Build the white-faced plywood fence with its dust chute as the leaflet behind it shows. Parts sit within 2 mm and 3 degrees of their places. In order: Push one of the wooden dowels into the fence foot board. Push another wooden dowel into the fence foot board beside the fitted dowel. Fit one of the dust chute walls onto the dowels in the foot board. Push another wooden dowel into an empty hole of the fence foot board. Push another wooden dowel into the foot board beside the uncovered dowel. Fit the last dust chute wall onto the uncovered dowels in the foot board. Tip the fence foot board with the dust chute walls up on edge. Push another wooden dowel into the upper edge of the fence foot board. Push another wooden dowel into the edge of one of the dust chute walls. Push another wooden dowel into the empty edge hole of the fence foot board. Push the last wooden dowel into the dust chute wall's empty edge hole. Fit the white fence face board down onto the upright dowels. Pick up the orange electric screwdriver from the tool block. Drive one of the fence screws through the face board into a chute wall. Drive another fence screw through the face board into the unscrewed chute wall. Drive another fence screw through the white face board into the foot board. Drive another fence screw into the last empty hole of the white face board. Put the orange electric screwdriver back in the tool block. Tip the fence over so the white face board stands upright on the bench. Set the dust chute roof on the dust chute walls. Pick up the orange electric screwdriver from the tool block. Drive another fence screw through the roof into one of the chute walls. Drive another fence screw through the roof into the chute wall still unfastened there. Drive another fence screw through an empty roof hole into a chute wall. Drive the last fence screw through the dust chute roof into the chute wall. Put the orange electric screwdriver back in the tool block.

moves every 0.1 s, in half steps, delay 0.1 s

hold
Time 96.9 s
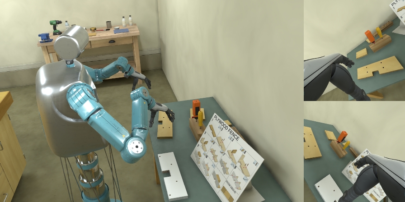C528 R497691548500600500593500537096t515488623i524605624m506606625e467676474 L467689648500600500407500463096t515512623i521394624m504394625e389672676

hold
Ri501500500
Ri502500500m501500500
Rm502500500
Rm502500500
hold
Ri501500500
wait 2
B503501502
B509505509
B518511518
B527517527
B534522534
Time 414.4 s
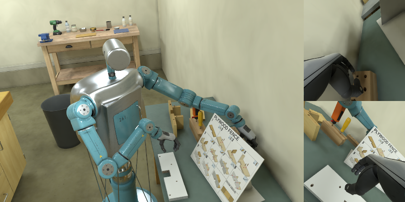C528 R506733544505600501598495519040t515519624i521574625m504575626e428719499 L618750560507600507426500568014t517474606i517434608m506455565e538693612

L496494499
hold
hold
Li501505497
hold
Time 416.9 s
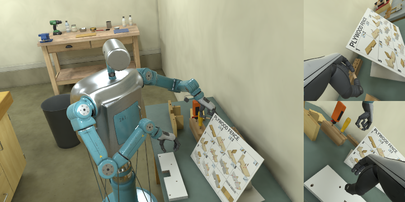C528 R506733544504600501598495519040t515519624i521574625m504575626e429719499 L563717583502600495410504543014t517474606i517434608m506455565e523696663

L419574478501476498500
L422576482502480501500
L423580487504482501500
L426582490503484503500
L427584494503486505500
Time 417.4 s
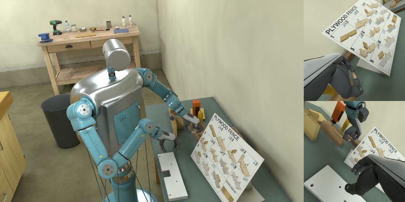C528 R506733544505600501598495519040t515519624i521574625m504575626e429719499 L542737578505600497403506523014t517474606i517434608m506455565e511712656

L430582497502488507500
L442568499503492505500e459520497
L459548499503496505500
L475530499
L485520502499498502500
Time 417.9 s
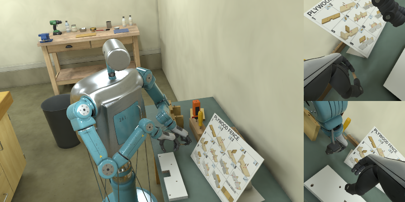C528 R506733544505600501598495519040t515519624i521574625m504575626e429719499 L525755577501600499401501514014t517474606i517434608m506455565e499720654

L491510502
hold
hold
hold
hold
L502510501502500501500
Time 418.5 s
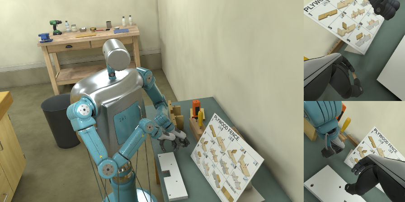C528 R506733544505600501598495519040t515519624i521574625m504575626e428719499 L523758578500600499401500513014t517474606i517434608m506455565e497720654

L502518501502498501500
L501520498
L500518500
L500514500
L500512500
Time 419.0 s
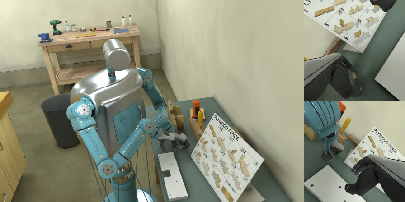C528 R506733544505600501598495519040t515519624i521574625m504575626e428719499 L523762577500600500401500512014t517474606i517434608m506455565e496721654

hold
hold
hold
Lt499500500i500503499
Lt500501500i500501500
Li500499500
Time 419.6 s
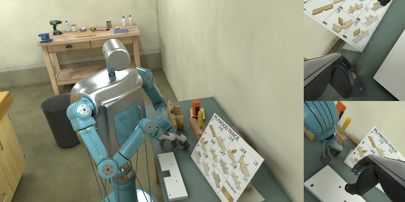C528 R506733544505600501598495519040t515519624i521574625m504575626e428719499 L523763577500600500401500512015t517474607i517434608m506455565e496721654

Lt500502500i500498500
Lt500502500i500497500
Lt500503500i500497500
Li499496500m500501504
Lm500500506
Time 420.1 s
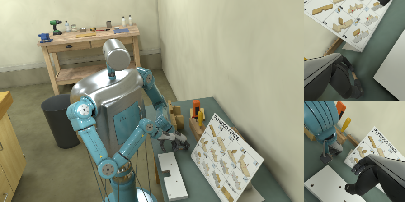C528 R506733544505600501598495519040t515519624i521574625m504575626e428719499 L523763577500600500401500512019t517477607i517431608m506455565e496721654

Lm500501507
Lm500500505
Lm500501504
Lm500500502
hold
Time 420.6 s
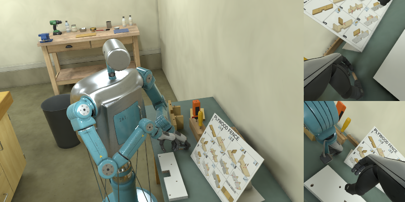C528 R506733544505600501598495519040t515519624i521574625m504575626e428719499 L523763577500600500401500512021t517478607i517428608m506457573e496721654

hold
L500490500
L500476500
L500466500
L500464500
L500476500
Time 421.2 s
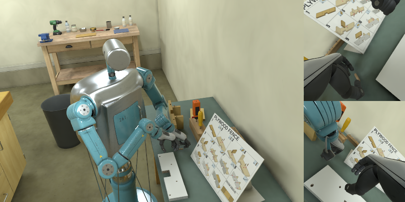C528 R506733544505600501598495519040t515519624i521574625m504575626e428719499 L523759578500600500401500512021t517478607i517428608m506456574e496721654

L500490500
hold
hold
L502498499500520500500t500497500i500503500
L502498499500538500500t500495500i501505500e535466537
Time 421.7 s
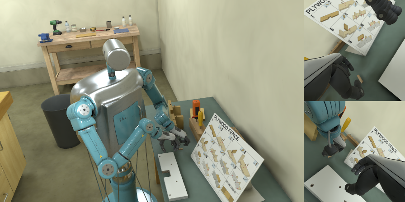C528 R506733544505600501598495519040t515519624i521574625m504575626e428719499 L523756578500600500401500512021t517478607i517428608m506456574e497721653

L502498501500548500500i501505500
L502496499500548500500t500497500i501505500
L502496499499548502500t500498500i500504500
L502496499499548502500t500498500
L504498501500546500500t500498500
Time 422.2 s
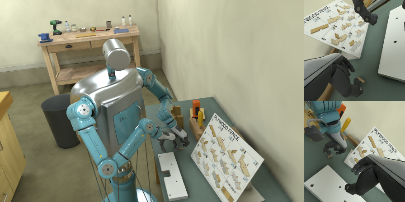C528 R506733544505600501598495519040t515519624i521574625m504575626e428719499 L524755577500600500413500550012t517473607i518435608m506456574e506710663

L504496499500546500500t500501499i500501499
L502496499500548500500t500499499i500504499m500500499
L502496499498548501500t500501500i500501500m500500501
L502498499498546501500t500498499i500502499m500500499
L504498501500546500500t501498500i500499500m500500501
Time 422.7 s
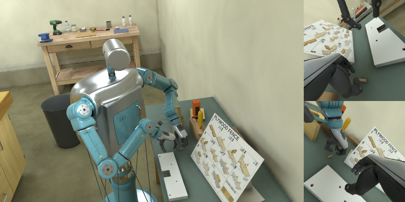C528 R506733544505600501598495519040t515519624i521574625m504575626e428719499 L525754577500600500443500582009t517471606i518438607m506457573e516697670

L504496499500548500500i500499500
L502498499499548502500t500499501
L502498499499546502500
L502498499500546500500
L502496499500542500500
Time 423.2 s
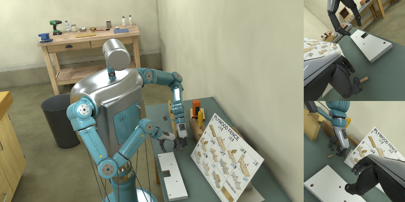C528 R506733544505600501598495519040t515519624i521574625m504575626e428719499 L525753577499600500483500598008t518470607i518437607m506457574e523687671

L502498501500536500500
L502498501500526500500
L502498501500518500500
hold
L500500500
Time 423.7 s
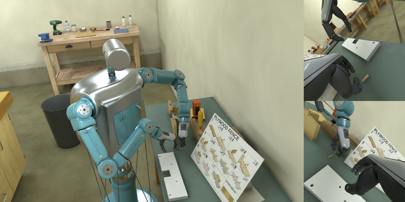C528 R506733544505600501598495519040t515519624i521574625m504575626e428719499 L526753577500600500511500599008t517470607i518437607m506457574e527683669

hold
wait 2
L499514502500494500500
L499526504500488500500
L500532506500486500500
L501530504500486500500
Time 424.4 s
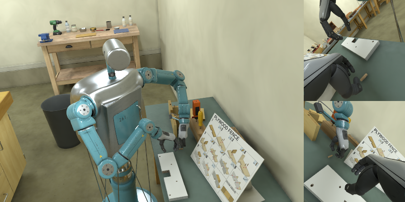C528 R506733544505600501598495519040t515519624i521574625m504575626e428719499 L526755577500600500508500600008t517470607i518437607m506457574e526684669

L501526504500490500500
L499520502500494500500
L500518500
L500516500
L500510500
